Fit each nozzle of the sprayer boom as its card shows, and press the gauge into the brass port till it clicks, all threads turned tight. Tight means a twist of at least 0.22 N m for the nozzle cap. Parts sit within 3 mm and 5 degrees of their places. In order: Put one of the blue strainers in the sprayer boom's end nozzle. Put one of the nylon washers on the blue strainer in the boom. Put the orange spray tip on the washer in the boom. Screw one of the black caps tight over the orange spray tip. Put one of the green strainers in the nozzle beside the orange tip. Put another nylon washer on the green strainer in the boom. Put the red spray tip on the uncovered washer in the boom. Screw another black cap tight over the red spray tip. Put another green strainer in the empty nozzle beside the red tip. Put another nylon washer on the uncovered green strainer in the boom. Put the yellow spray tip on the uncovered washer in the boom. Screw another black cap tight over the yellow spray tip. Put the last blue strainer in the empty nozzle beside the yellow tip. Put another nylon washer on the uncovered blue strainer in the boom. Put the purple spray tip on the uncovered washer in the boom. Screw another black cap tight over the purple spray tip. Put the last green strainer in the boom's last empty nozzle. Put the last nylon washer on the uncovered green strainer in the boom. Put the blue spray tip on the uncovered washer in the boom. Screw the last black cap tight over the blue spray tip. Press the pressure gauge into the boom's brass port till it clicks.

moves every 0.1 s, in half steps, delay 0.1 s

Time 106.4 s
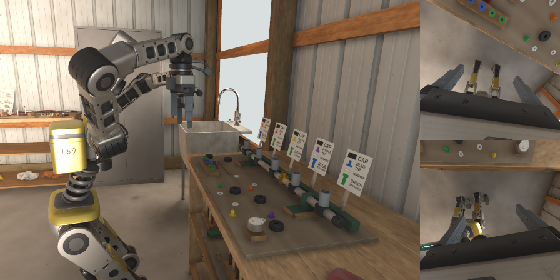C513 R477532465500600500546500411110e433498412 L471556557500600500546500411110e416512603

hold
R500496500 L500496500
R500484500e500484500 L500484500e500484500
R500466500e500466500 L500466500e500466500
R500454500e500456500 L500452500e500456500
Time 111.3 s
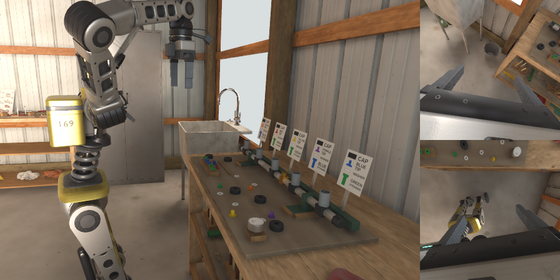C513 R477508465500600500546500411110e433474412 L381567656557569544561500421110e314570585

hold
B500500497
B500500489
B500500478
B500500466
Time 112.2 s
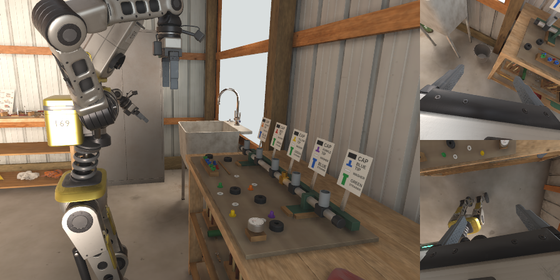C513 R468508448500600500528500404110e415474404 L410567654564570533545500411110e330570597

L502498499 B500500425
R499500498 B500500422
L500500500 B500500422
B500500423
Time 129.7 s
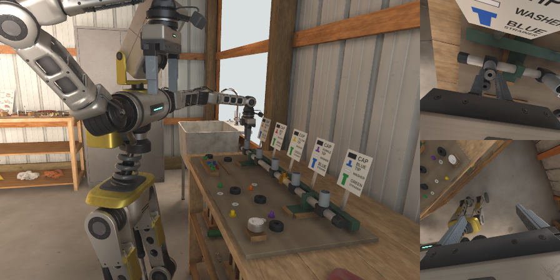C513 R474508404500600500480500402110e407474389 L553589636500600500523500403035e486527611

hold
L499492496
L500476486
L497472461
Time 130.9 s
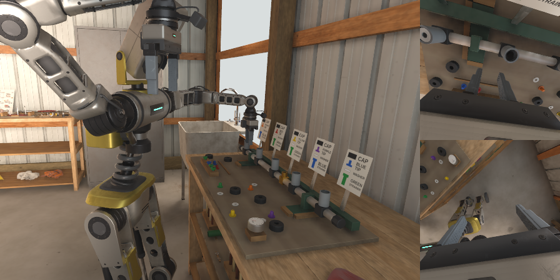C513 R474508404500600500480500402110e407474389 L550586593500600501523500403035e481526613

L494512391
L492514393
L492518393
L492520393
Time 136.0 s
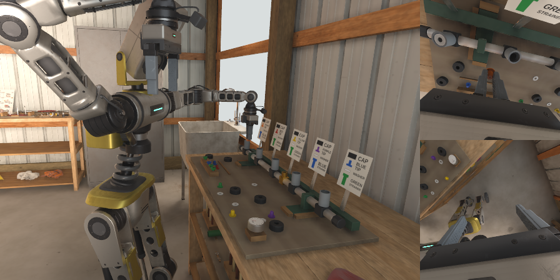C513 R474508404500600500480500402110e407474390 L551579609500600499524499403013e480526614

L508492612e513488494
L510496603
L508502587
L505510563
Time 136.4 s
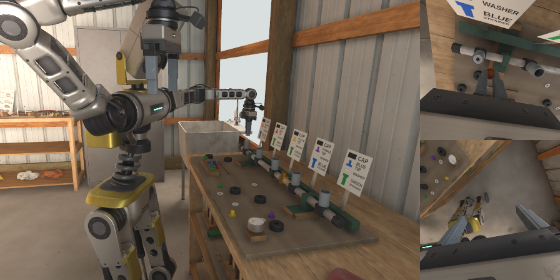C513 R474508404500600500480500402110e407474389 L553579631500600499524499403013e484525612

L503518535
L503518515
L502512503
L502508499
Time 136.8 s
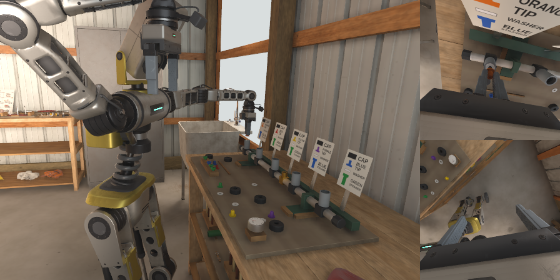C513 R474508404500600500480500402110e407474389 L553582636500600500523500403013e486525611

hold
L500500500
hold
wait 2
L500514500
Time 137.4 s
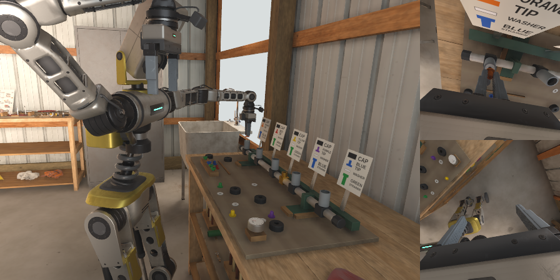C513 R474508404500600500480500402110e407474389 L553582636500600500523500403013e486525611

L500526500
L501528502
L500522500
L500516500
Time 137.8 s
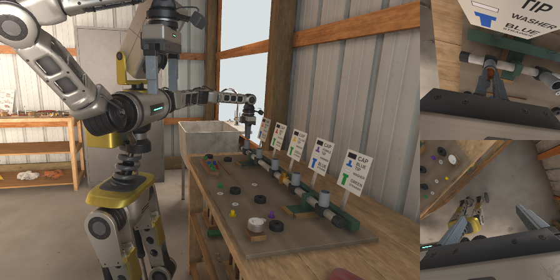C513 R474508404500600500480500402110e407474389 L554587636500600500523500403013e486527611

hold
L500502500
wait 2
L500502500500500500540
L500502500500500500540
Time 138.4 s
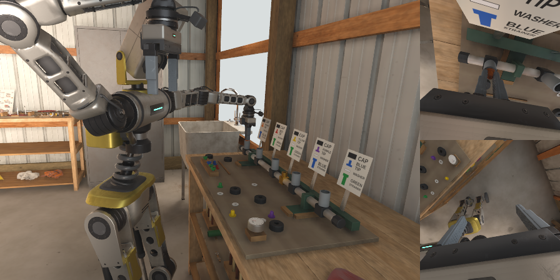C513 R474508404500600500480500402110e407474389 L553588636500600500523500403016e486527611

L500500500500500500526
hold
hold
hold
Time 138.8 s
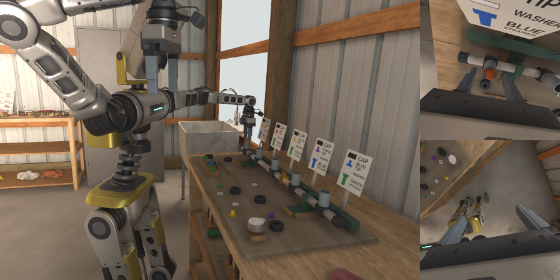C513 R474508404500600500480500402110e407474389 L553588636500600500523500403057e486527611

L500488500500498500500
L500468500500494500500
L477460502500492500500
L439468504500492500500
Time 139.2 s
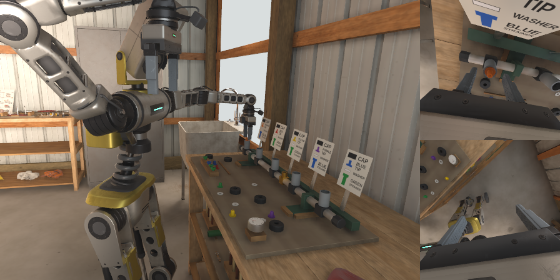C513 R474508404500600500480500402110e407474389 L553584636500600500526500403057e484526612

L407486507500492500500
L393504508498492501500
L390520507498492501500e389532520
L393530508500492500500e393538512
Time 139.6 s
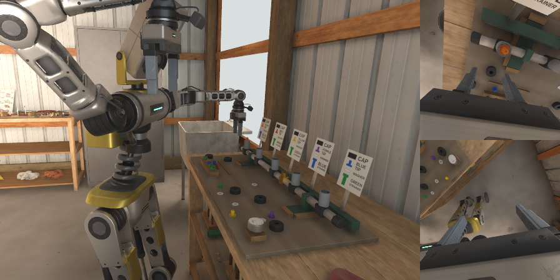C513 R474508404500600500480500402110e407474390 L533582638500600500532500405057e461530619

L397538507500492500500
L401546506498492501500
L409560506498492501500
L417574505498492501500
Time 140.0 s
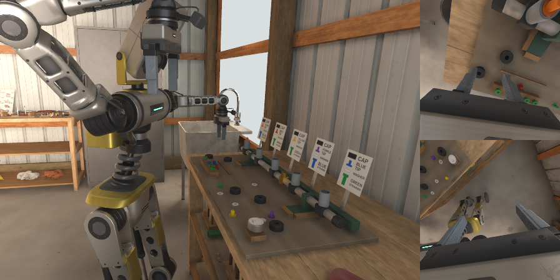C513 R474508404500600500480500402110e407474390 L511591639500600500538500407057e440536618

L436576504500492500500e450518489
L462570502500492500500e471518491
L484556502500492500500e492514496
L494536502
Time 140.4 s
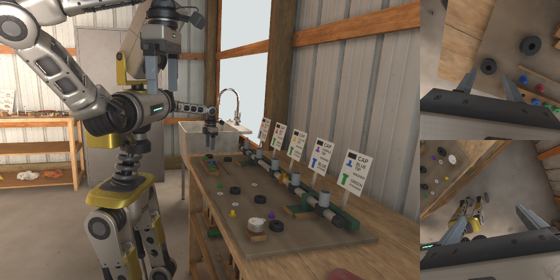C513 R474508404500600500480500402110e407474390 L500607640500600500543500410057e432540616

L498518501
L500506500500498500500
hold
hold
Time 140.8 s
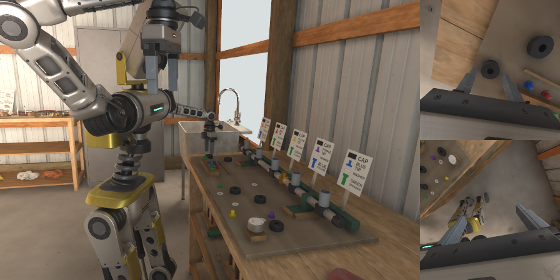C513 R474508404500600500480500402110e407474390 L499610640500600500545500411057e433540616

hold
hold
L502514499
L502528499
L500532500
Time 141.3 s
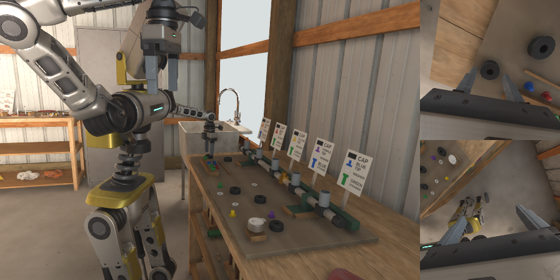C513 R474508404500600500480500402110e407474390 L499613640500600500545500411057e434540617

L500526500
L500516500
L500508500
hold
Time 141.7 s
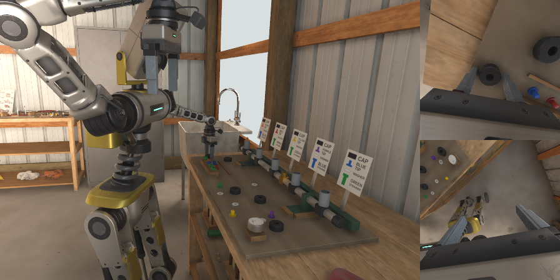C513 R474508404500600500480500402110e407474390 L499617640500600500545500411057e435540617

hold
hold
L500500500500500500481
hold
hold
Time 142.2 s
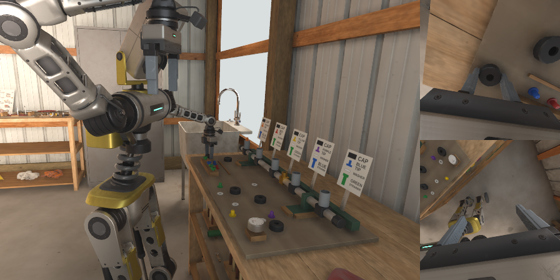C513 R474508404500600500480500402110e407474390 L499617640500600500545500411045e435540617

hold
L500490500
L501474502500496500490
L504450499500494500500
L512428499500492500500e498492501
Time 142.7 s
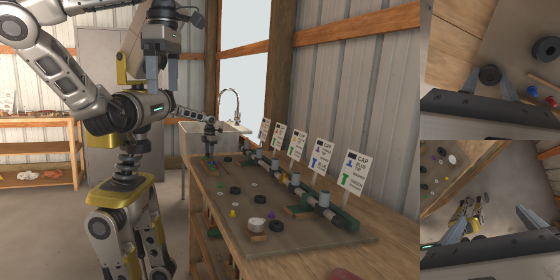C513 R474508404500600500480500402110e407474390 L500613640500600500547500412045e434539617

L523414498500492500500e510496503
L539410497500492500500
L555414495501492502500
L567422494500494503500
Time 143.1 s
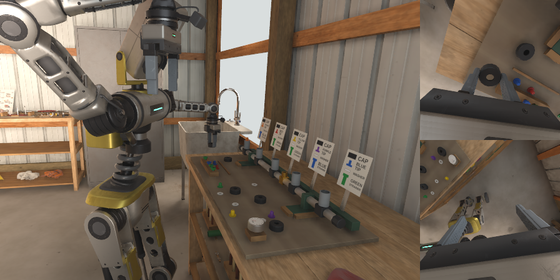C513 R474508404500600500480500402110e407474390 L506595640500600500552500415045e439537618

L577430494498494501500
L583438495500492500500
L589446493502492499500
L593454493502494499500
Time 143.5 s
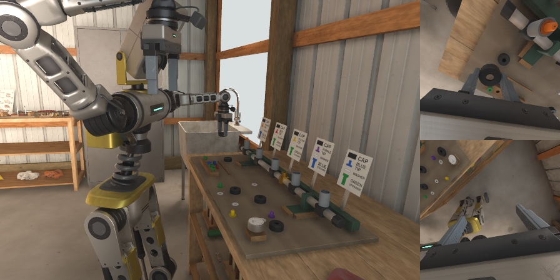C513 R474508404500600500480500402110e407474390 L523580638499600500556500417045e456532619

L597462492500494500500
L600470493500492500500
L593480493502492499500
L578490496502492499500
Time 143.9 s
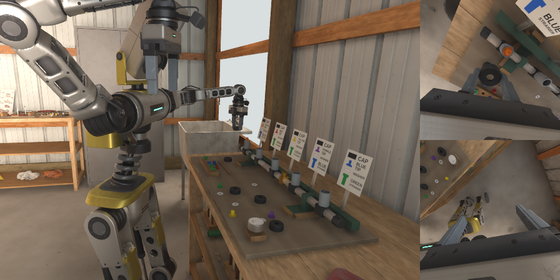C513 R474508404500600500480500402110e407474390 L544573636499600499561500421045e478526614

L553500499502494499500
L527510500
L508510501
L500506500499498498500
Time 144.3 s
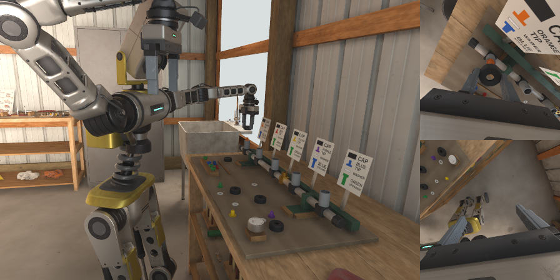C513 R474508404500600500480500402110e407474390 L553573636499600500563500423045e486524610

hold
L500500500500500500500
hold
hold
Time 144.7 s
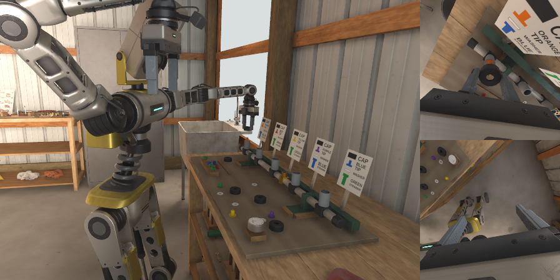C513 R474508404500600500480500402110e407474390 L553573636500600500564500423045e486525610

hold
L498522501
L498546501
L500564503e500510500
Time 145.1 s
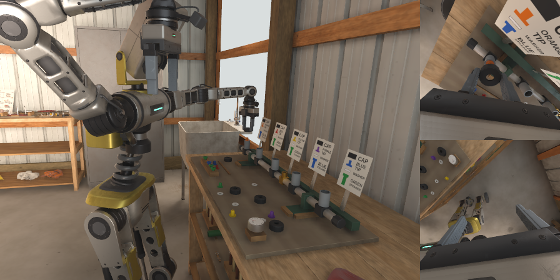C513 R474508404500600500480500402110e407474390 L553578636500600500564500423045e486526611

L500568500e503508498
L502552499
L502530499
L500518500
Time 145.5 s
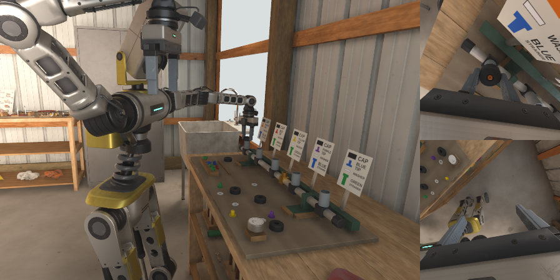C513 R474508404500600500480500402110e407474390 L553589636500600500564500423045e486527610

L500516500500508500500
L500508500500544500500
L500506500500586500500
L500506500500608500500
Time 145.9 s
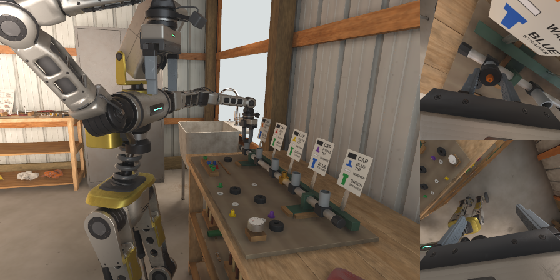C513 R474508404500600500480500402110e407474390 L553591636500600500537500407045e486528610

L500506500500612500500
L500506500500612500500
L500506500500612500500
L500506500500612500500e500498503
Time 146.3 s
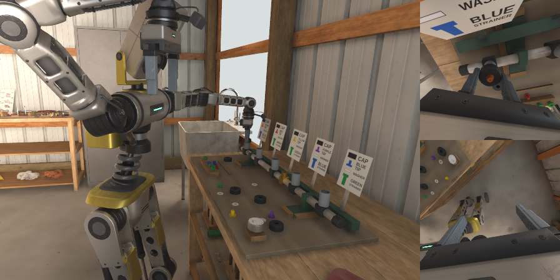C513 R474508404500600500480500402110e407474390 L553591636500600500458500409045e486529610

L500506500500612500500
L500506500500612500500
L500506500500612500500
L500506500500612500500
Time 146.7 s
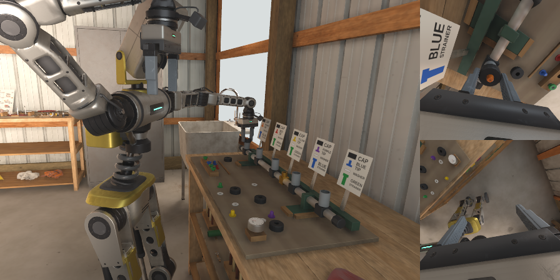C513 R474508404500600500480500402110e407474389 L553591636500600500405500469045e486529611

L500506500500612500500
Re500502500 L499506498500612500500e500496500
L499506498500612500500
L499506498500612500500
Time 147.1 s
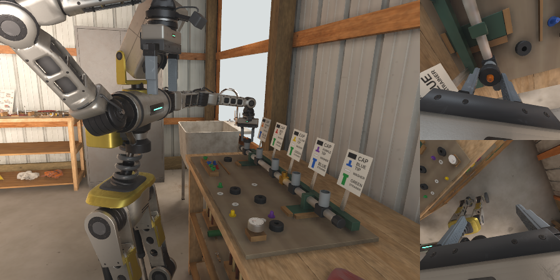C513 R474508404500600500480500402110e407474389 L554591636500600500412500548045e486528611

L499506498500606500500
L499506498500568500500
hold
hold
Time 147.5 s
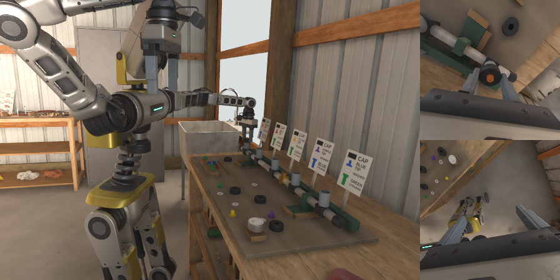C513 R474508404500600500480500402110e407474389 L554591636501600500446500584045e486529611

hold
L500500500
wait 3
L500502500500456500512
L499504498500410500500
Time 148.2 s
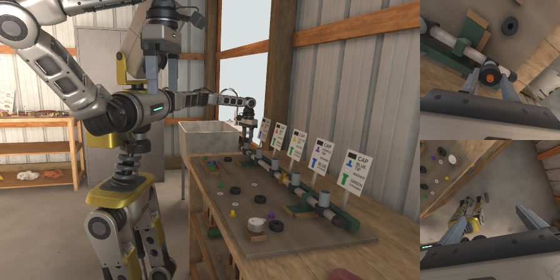C513 R474508404500600500480500402110e407474389 L554591636500600500436500577054e486529611

L499504498500392500500
L498502501500390500500
L498500501500390500500
L500500500500388500500
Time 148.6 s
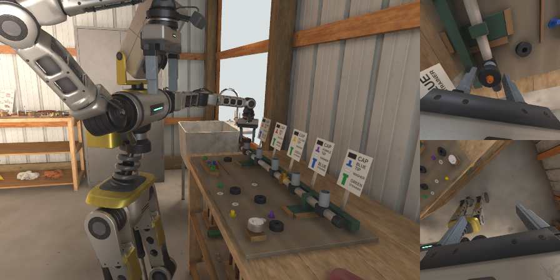C513 R474508404500600500480500402110e407474389 L553591636500600500400500507057e486529611

Re500500500 L500500500500388500500e503494498
L500500500500390500500
L500500500500390500500
L500500500498390501500
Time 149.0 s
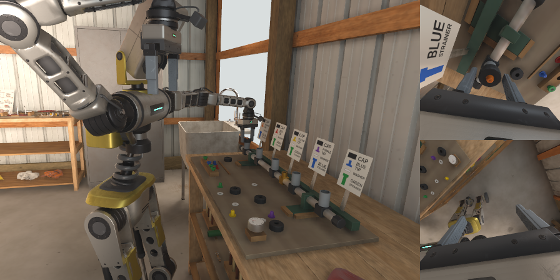C513 R474508404500600500480500402110e407474389 L553591636500600501427500432057e486529611

L500500500500390500500
L502500499500390500500
L500500500500388500500
L500500500500388500500
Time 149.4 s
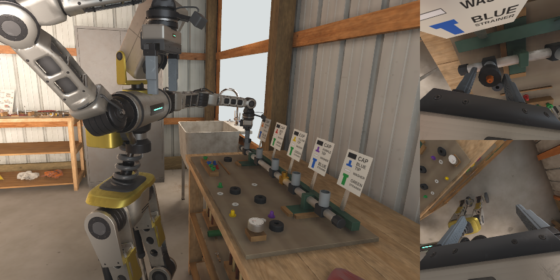C513 R474508404500600500480500402110e407474389 L553591636500600500500500400057e486529610

L498500501500390500500e500494503
L500500500500390500500
L500500500500390500500
L500502500500390500500
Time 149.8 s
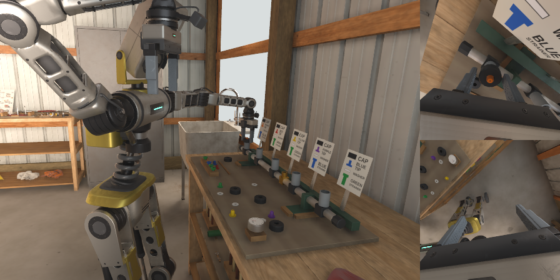C513 R474508404500600500480500402110e407474389 L553591636500600500573500432057e487529610

L500500500500390500500
L500500500500390500500
L500500500500388500500
Re500502500 L500500500500388500500e498494501
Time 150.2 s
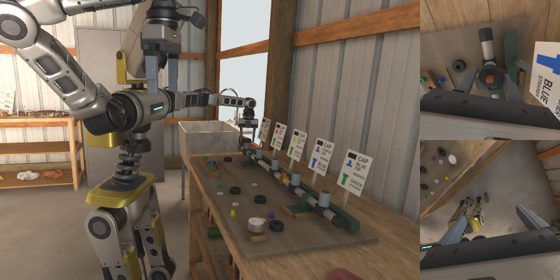C513 R474508404500600500480500402110e407474389 L553591636500600500600500507057e487529610

L500500500500390500500
L500498500500390500500
L500500500500390500500
L500502500500390500500
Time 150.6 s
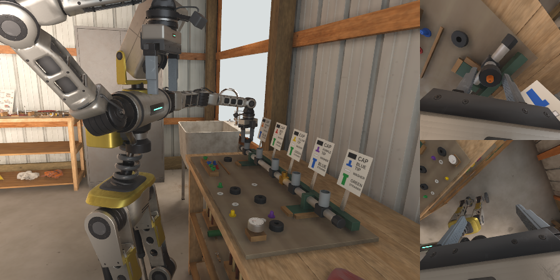C513 R474508404500600500480500402110e407474389 L553591636500600500563500577057e486529610

L500500500500390500500
L500500500500396500500
L500500500500434500500
hold
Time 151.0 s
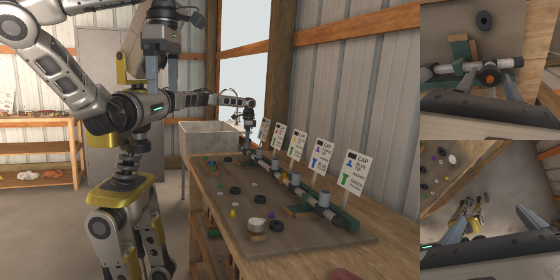C513 R474508404500600500480500402110e407474389 L553591636500600500500500600057e486529610

hold
L500500500500500500500
hold
L500500500500500500481
hold
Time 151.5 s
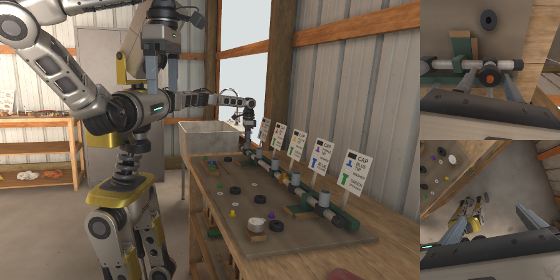C513 R474508404500600500480500402110e407474389 L553591636500600500498500600045e486529611

hold
hold
L500500500500508500500
L500500500500546500490e500494503
L500500500500586500500
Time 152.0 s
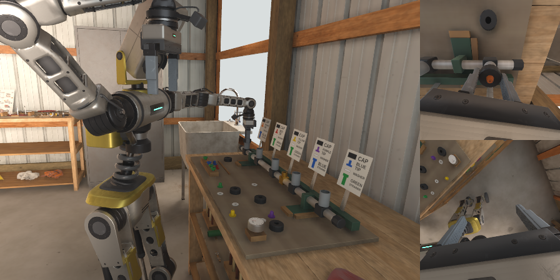C513 R474508404500600500480500402110e407474389 L553591636500600500504500600045e486529610

L500500500500606500500
L500500500502610499500
L500500500500612500500
L500500500500612500500
